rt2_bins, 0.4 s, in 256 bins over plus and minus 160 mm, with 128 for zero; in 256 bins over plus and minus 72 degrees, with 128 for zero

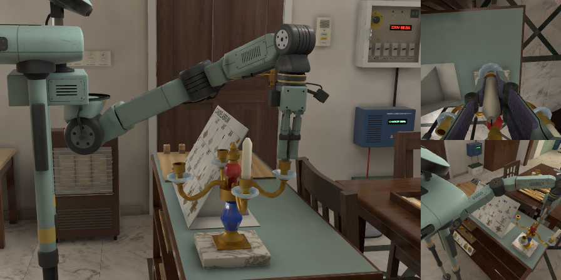R 642 -449 247, -3 0 -100, -17 -99 1, 17. Base. Camera 151 -1523 515, 27 94 -21, 96 -27 2

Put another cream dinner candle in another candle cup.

0 128 128 128 128 128 128 178 128 128 128
